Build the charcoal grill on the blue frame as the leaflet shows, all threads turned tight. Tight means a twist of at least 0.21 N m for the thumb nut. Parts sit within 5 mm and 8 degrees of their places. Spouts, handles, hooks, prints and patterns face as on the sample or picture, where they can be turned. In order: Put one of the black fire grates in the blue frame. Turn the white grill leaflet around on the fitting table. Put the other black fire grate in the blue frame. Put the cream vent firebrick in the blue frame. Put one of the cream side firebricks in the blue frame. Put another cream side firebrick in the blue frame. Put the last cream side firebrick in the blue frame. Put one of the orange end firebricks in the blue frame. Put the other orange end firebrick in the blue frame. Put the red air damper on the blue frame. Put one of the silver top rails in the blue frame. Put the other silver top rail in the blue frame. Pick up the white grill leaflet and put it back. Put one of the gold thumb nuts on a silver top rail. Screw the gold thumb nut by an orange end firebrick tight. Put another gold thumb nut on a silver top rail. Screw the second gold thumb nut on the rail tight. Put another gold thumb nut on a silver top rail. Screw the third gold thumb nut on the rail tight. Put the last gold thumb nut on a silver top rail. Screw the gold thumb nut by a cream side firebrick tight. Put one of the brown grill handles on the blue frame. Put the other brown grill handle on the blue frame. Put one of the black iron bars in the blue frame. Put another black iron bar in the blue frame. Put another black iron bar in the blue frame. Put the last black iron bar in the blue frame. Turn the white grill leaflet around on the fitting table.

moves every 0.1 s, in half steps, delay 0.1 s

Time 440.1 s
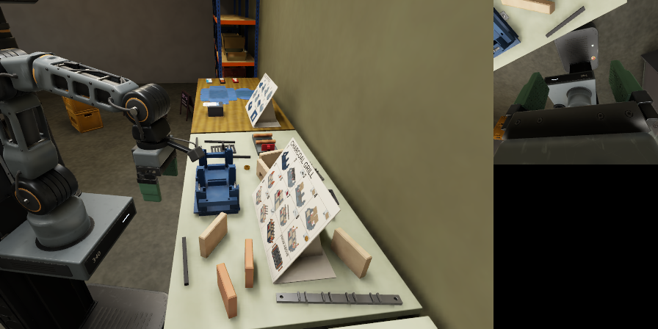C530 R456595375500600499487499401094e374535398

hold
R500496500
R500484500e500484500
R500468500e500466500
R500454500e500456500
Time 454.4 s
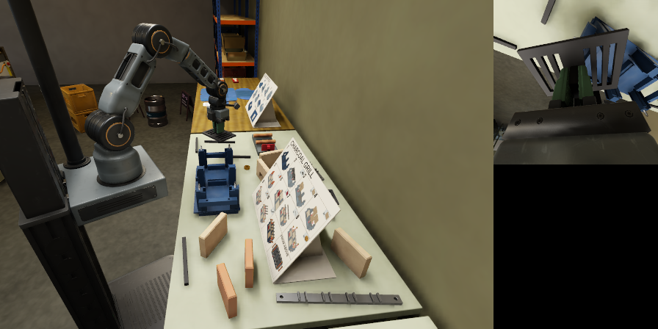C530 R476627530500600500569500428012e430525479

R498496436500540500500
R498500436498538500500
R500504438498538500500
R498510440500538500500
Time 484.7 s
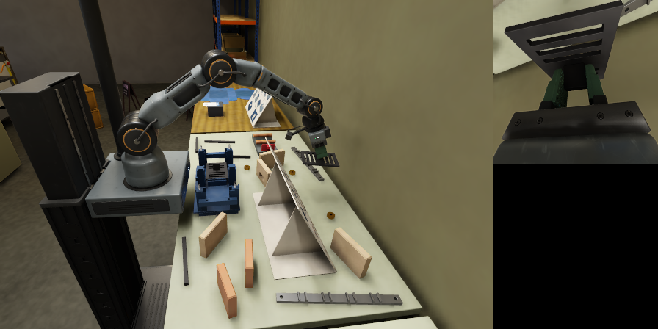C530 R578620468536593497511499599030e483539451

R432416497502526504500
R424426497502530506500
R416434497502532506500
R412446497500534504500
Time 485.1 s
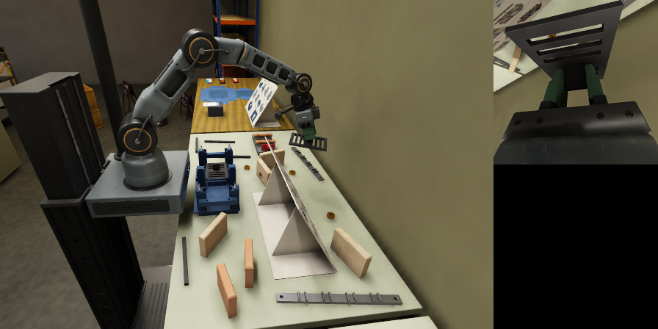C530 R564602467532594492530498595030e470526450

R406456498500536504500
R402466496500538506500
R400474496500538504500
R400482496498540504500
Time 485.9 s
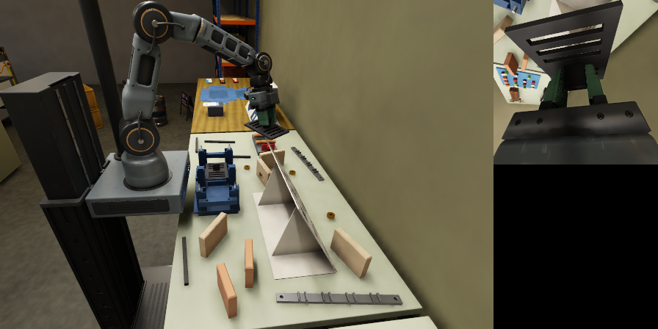C530 R524590466520595477575500566030e441511445

R406514496496538500500
R410522497496536500500
R414530497494532500500
R418544497494530498500
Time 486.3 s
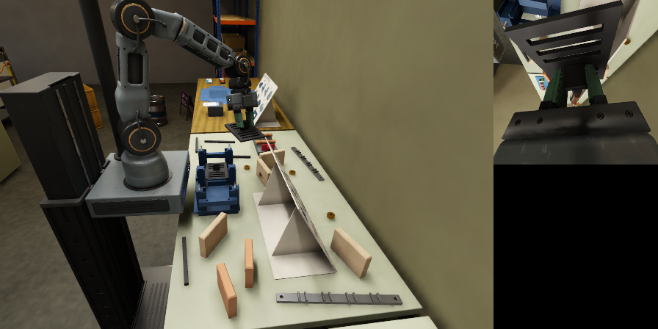C530 R504594466513595470590501544030e430509442

R424556499494530498500
R434562497496526498500
R446566498496522500500
R456576498496516500500
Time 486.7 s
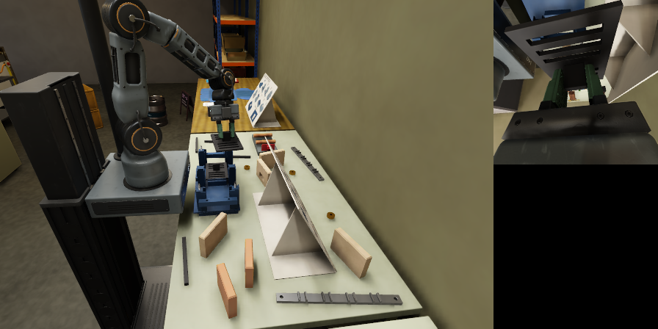C530 R488605465508593465597500524030e428509441

R464584499496514500500
R474586499498510498500
R482580499500506498500
R490562500500504500500
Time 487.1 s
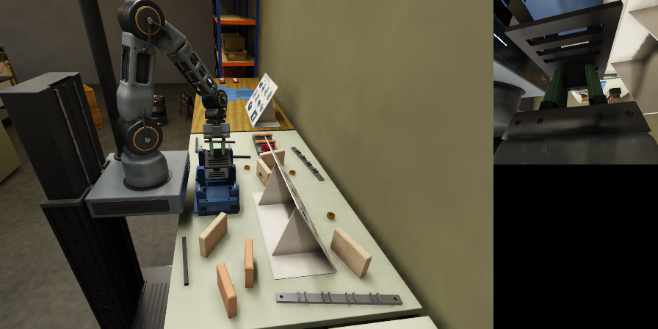C530 R481621465505592462599500514030e437511449

R494544502
R498528502
R498520500
R498508500
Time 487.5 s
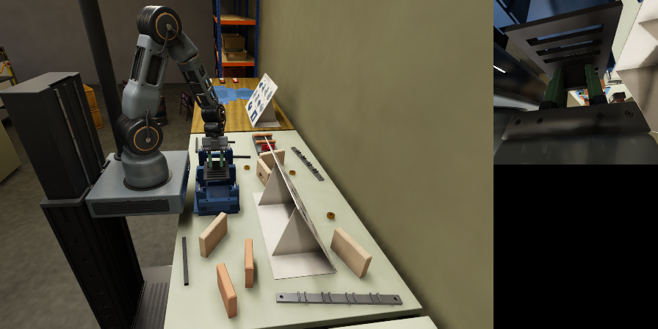C530 R479635465505592462599500512030e445514457

R498500500
hold
hold
R502504498
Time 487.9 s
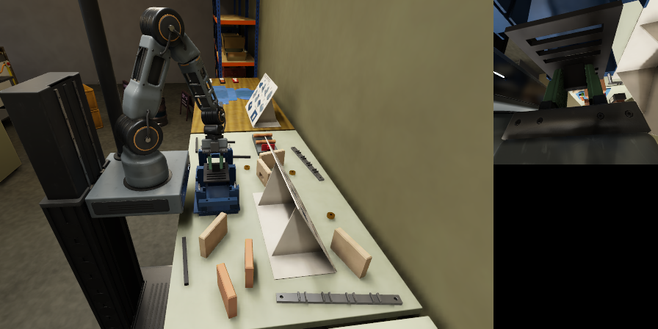C530 R478636465505592462599500512030e446515458

R504512496498500500500
R504516496
R502516498
R498522500
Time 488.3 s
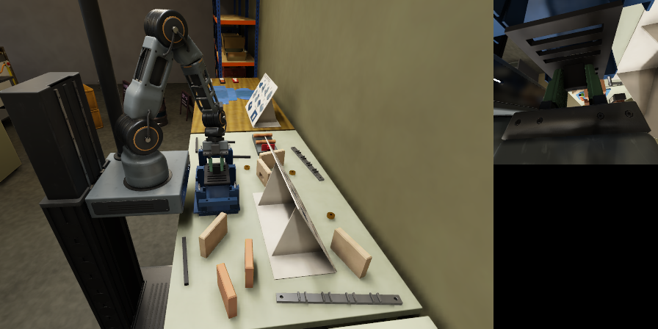C530 R479639464505592461599500512030e448516459

R498532502
R500546500
R500554500
R500548500
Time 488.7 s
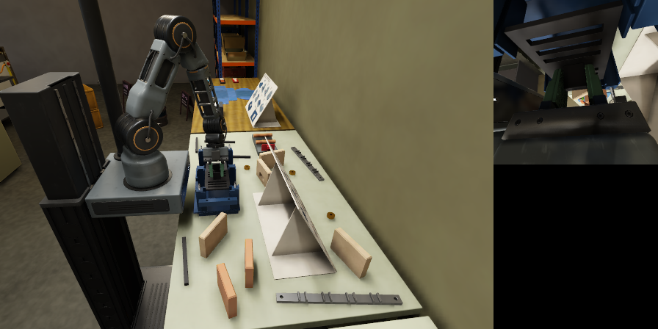C530 R479647464505592461599500512030e454520465

R500536502
R498524500
R498514500
hold
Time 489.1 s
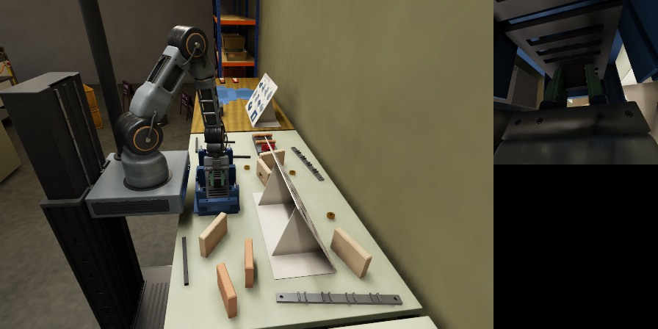C530 R479656464505592461599500512030e461527470

R500498500
hold
hold
R500500500500500500511
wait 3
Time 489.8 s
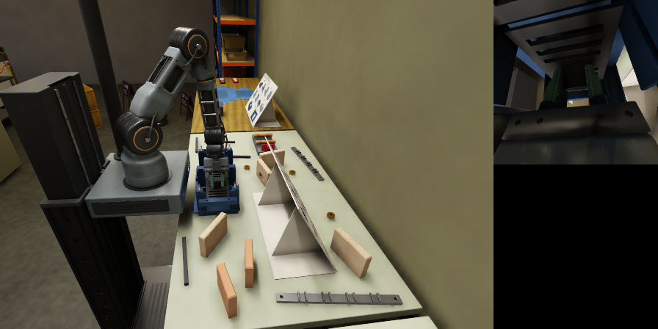C530 R479657464505592461599500512030e461527471

hold
hold
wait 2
R500486498
R500468498500500500505
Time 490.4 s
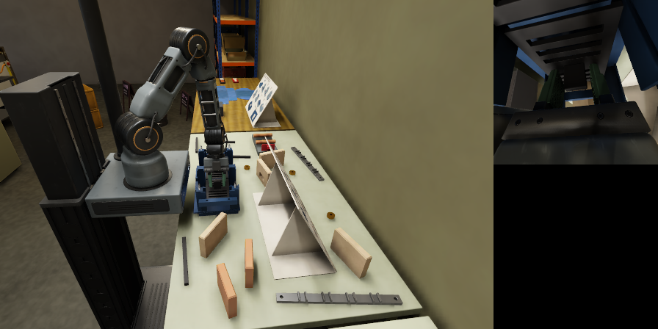C530 R479657464505592461599500512041e461528471

R500452500502506498500
R500446502502516494500
R500456502504526490500
R500470502506532488500
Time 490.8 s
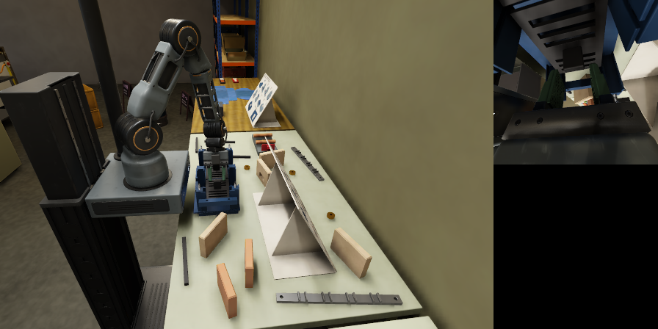C530 R479649464505592462600499509041e455521465

R502480502507534486500
R502484502507536486500
R502486502506536488500
R502486504506536488500
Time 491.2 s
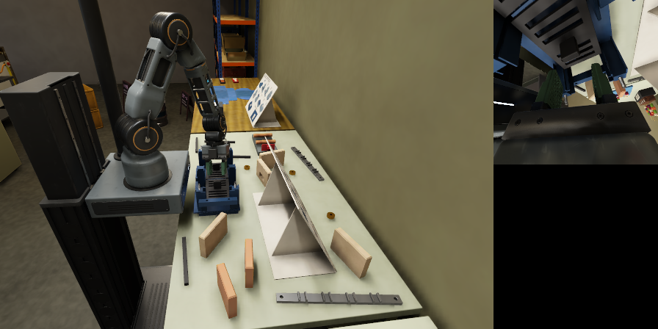C530 R479642465505594465598488482046e450517460

R504488504506536488500
R504488504506536488500
R506490506506536490500
R506490506506536490500
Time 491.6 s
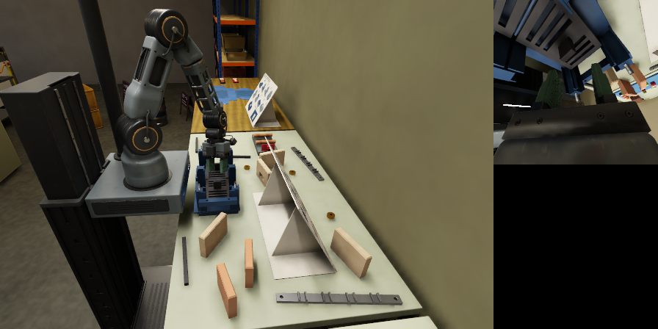C530 R480640466504595469588482456046e448516458

R508490506506536490500
R510490506506538488500
R512492506506536490500
R512492508506536490500
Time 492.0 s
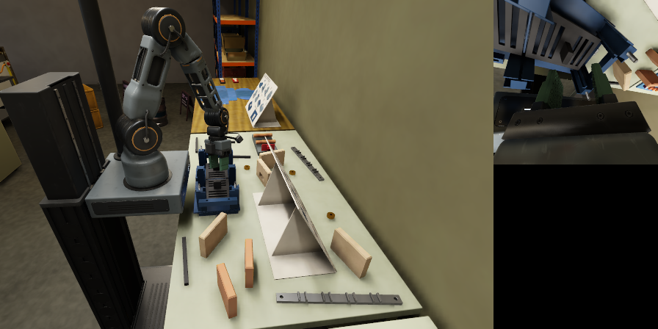C530 R481638467503596472571478433046e447515456

R512492508506536490500
R514492511506538492500
R516492511506538492500
R518492511506536492500
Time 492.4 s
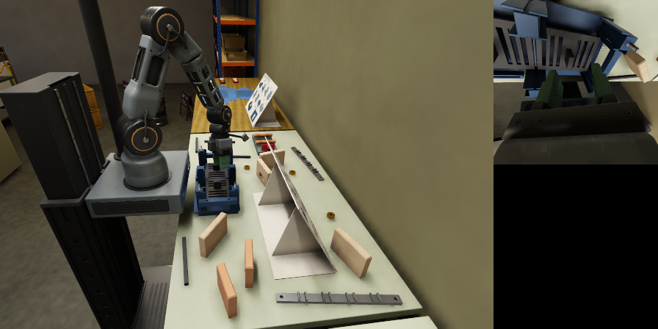C530 R484636469503597476548478415046e447514455

R520492513506536492500
R521494515506538492500
R523494515506538492500
R523494515506536494500
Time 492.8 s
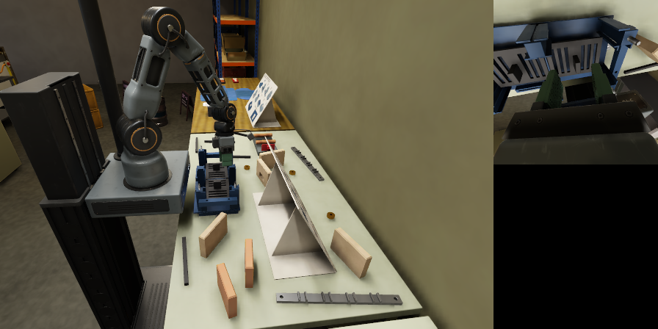C530 R488634471502598479526479406046e447515455

R525494515506536494500
R527494517506538494500
R529496519506538494500
R529496519506538494500
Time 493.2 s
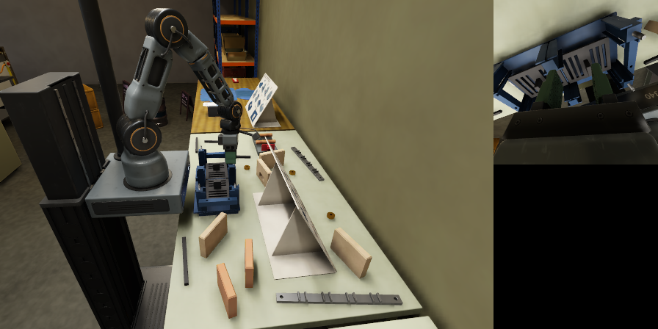C530 R494633475502599484494484402046e450515455

R533496519506538494500
R533498519506538496500
R535498521506536496500
R535500523506536496500
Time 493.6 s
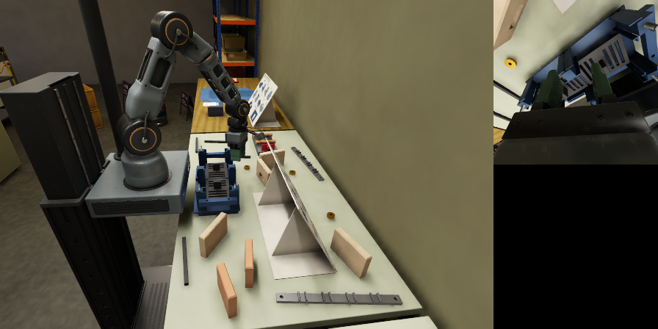C530 R500632479501599488466489407046e453517456

R537500523506538496500
R539502524506538498500
R541502524506538498500
R539506524504538498500
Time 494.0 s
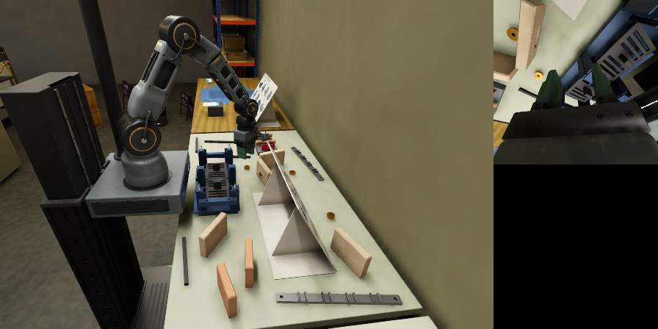C530 R508633484501600492441494419046e458520458

R541508524504538498500
R543512526506538498500
R543516526506538498500
R541520526506536498500
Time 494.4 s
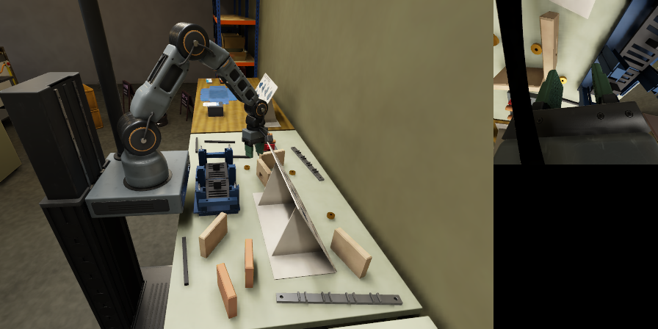C530 R517634489500600495421497439046e464525461

R539528526504534498500
R535534521504530498500
R525536515504522500500
R516534509502514500500
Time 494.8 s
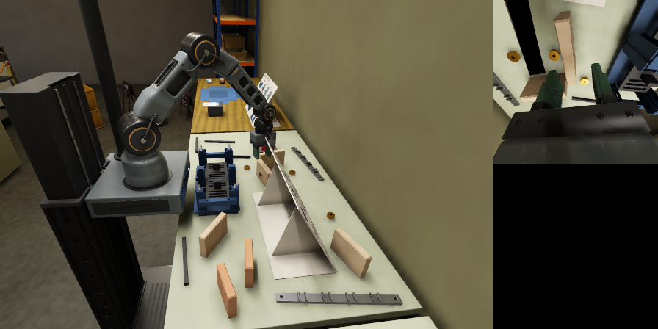C530 R525640495500600498408499461046e471532465

R508528504502508500500
R504522504
R502512500
R500504500
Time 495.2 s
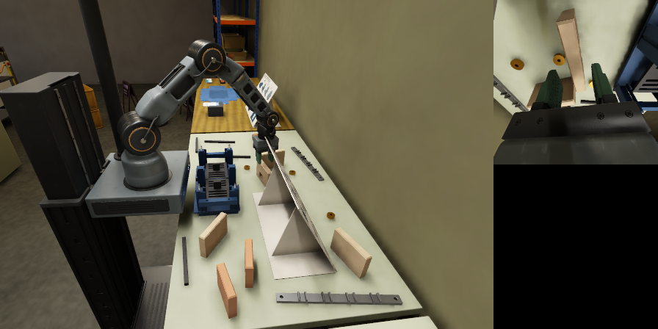C530 R528647496499600500405499468046e475536466

hold
hold
R500512500500502498500
R500528498
R500540498
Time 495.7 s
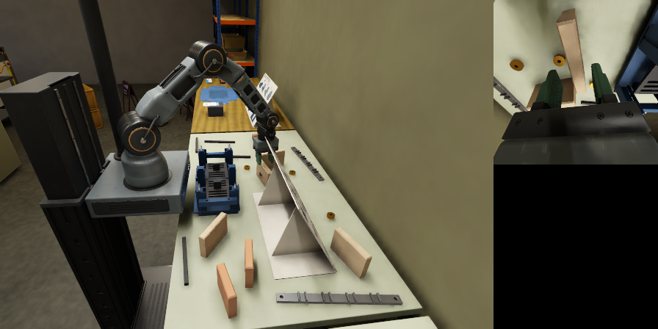C530 R528648496500600500405500468046e475537467

R500542500498500500500
R500534500
R500524500
hold
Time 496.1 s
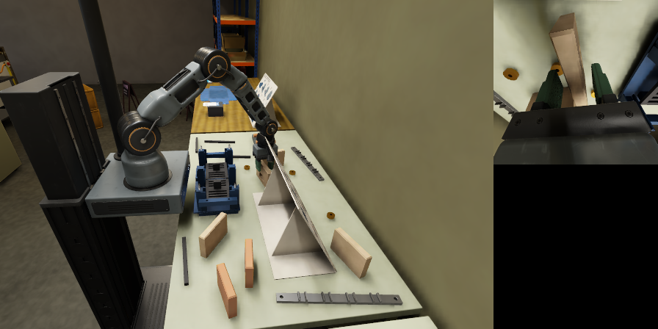C530 R528656496500600499405500468046e478542469

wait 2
R500500500500500500460
R500500500500500500460
R500500500500500500460
hold
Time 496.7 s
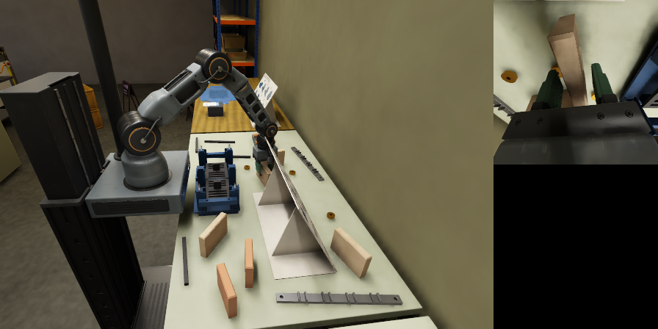C530 R528658496500600499405500468046e479543469

hold
R500500500500500500461
hold
hold
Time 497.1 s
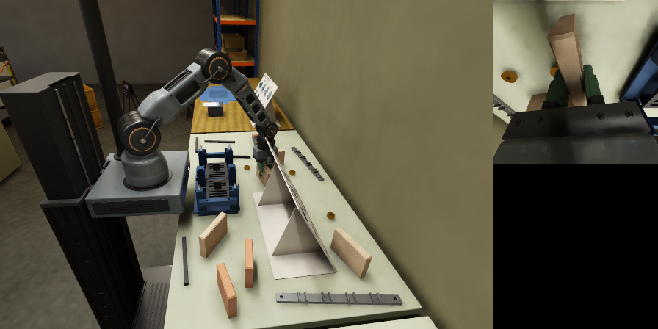C530 R528658496500600499405500468022e479543469

hold
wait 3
R500484500
R496466502
R480448509
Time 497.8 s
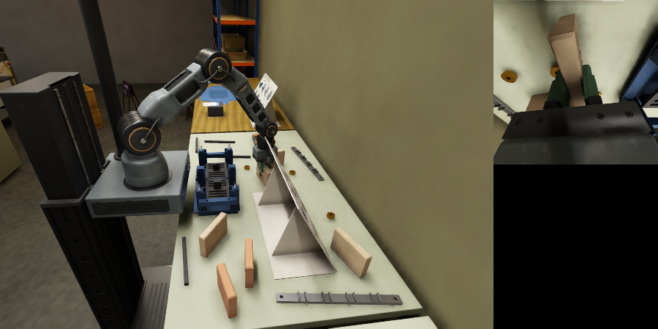C530 R528657496500600499405500468022e478542469

R457440516500502500500
R439444526500504500500
R429456529
R439470524500502502500
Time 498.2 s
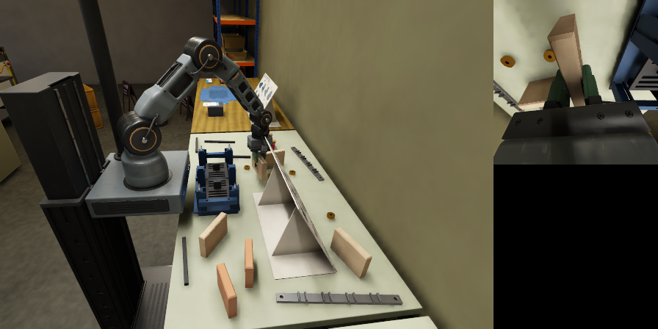C530 R520645499501600499405501470022e470533468

R459480516500502502500
R480492509
hold
R500500500
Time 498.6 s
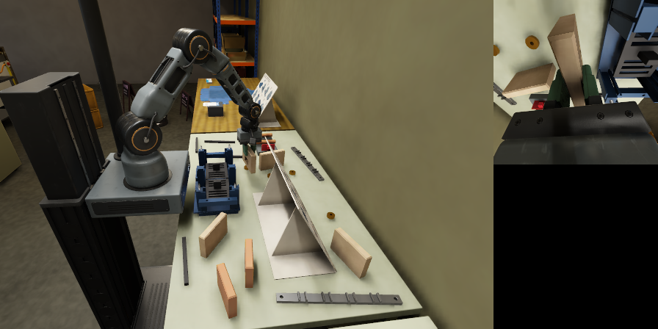C530 R510641503500600499404500471022e464528469

hold
B499500499
B493500490
B483500476
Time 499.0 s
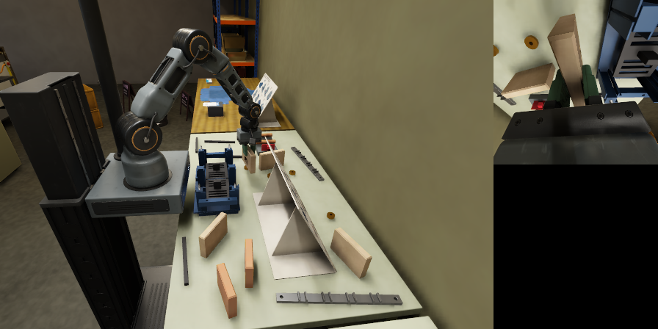C530 R510641503500600499404500471022e464528469

B477501467
B481501471
hold
hold
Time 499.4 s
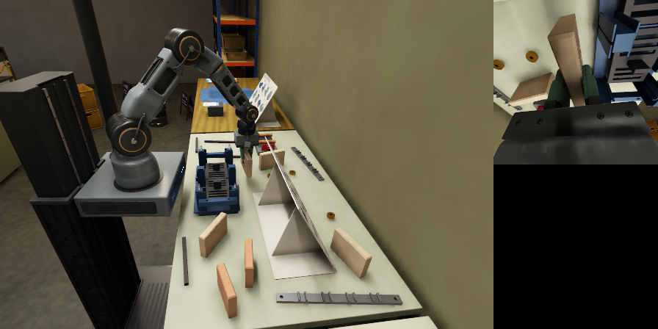C530 R508641495500600499402500478022e458528464

hold
hold
hold
hold
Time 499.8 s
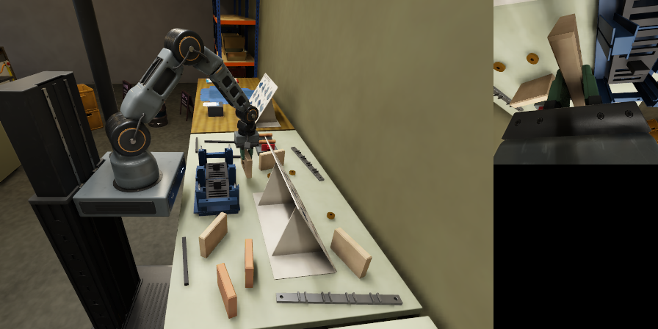C530 R507641494500600499402500479022e458528464

hold
R498484500
R496466500
R488442500
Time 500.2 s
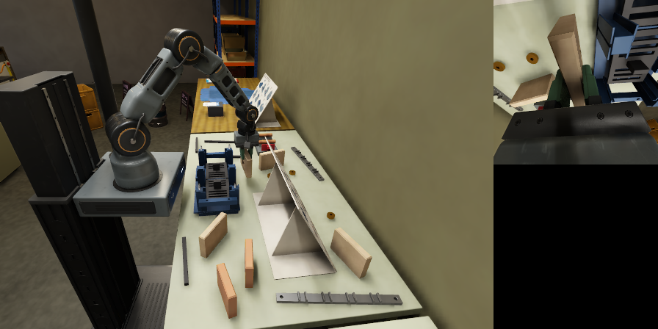C530 R507640495500600499402500479022e458528463

R478426501500502500500
R464420503
R446428506500502500500
R428438509500504500500
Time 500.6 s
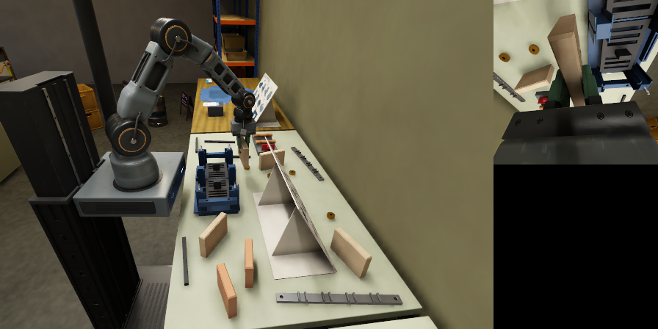C530 R503626495500600499402500480022e449520459

R412450510500506500500
R400464512500506502500
R394478512500506502500
R394492512500506502500
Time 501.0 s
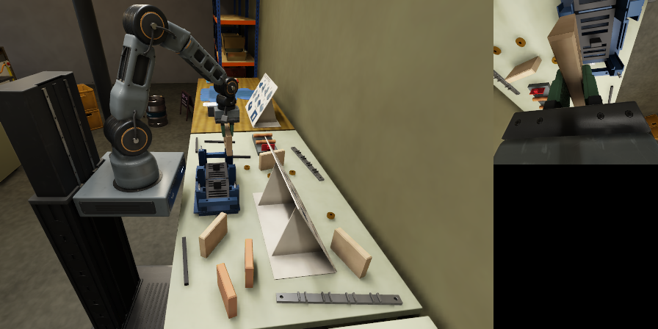C530 R485615497501600499401501483022e434513453

R398504510500506500500
R416522509
R434536507500504502500
R458542506
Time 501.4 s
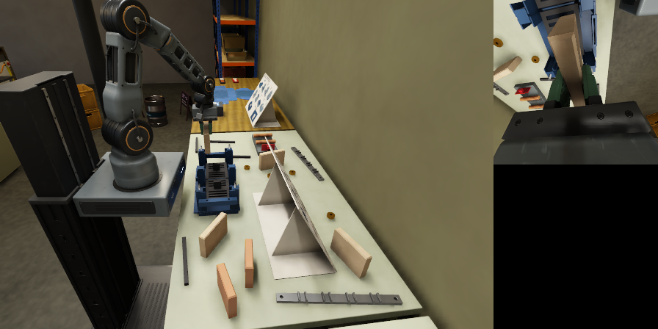C530 R465615500501600499401501487022e424510448

R478538503
R490530500500500500500
R496522500
R498512500
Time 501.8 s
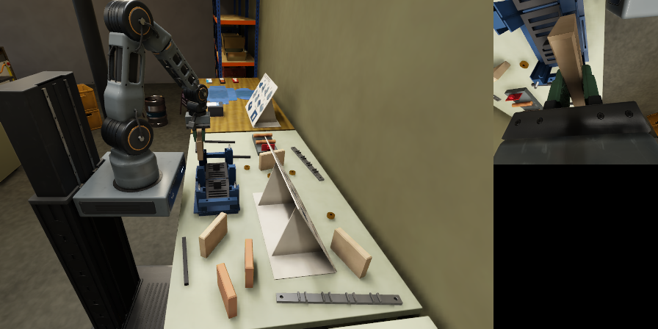C530 R458623501500600499401500488022e426511452

R500504500
hold
hold
R500506500
R500514500
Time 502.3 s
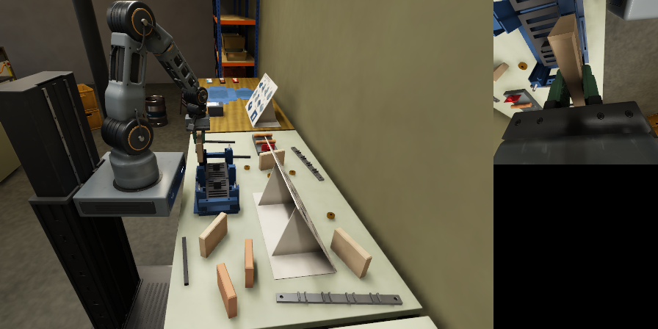C530 R458625501500600499401500488022e426511454

R500520500
R500520500
R500524500
R500530500
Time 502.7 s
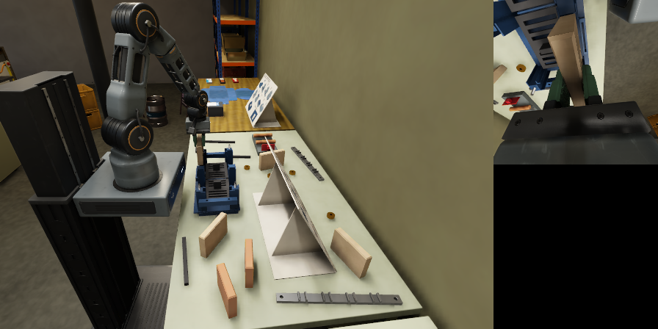C530 R458629501500600499401500488022e428512456

R500544500
R500556500
R500562500
R502560500
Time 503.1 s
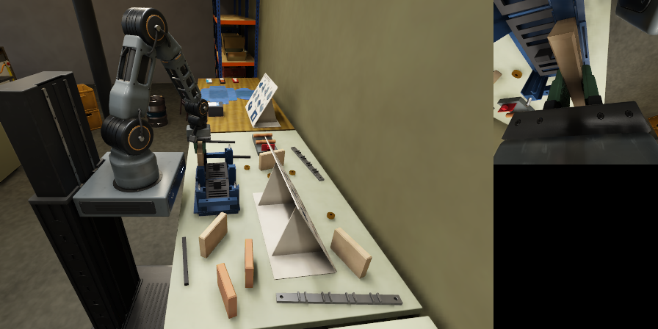C530 R458639501500600499401500488022e433516464

R500550498
R500538498
R500526500
R500516500
